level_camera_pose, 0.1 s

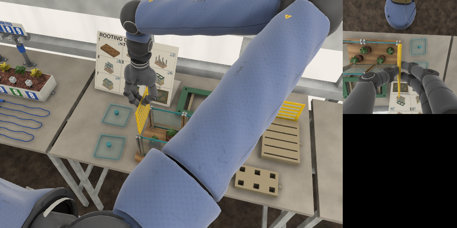R -119 802 684, -7 100 0, -96 -7 28, 0, tips 0 -11 176, 15 9 177, -15 10 178. Base. Camera 1111, -1 79 61, 100 1 0
R470700421493600500404493528000t500500500i500500500m500500500 B500500500

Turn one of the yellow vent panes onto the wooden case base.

R471703421t500520490i500480490m500483492
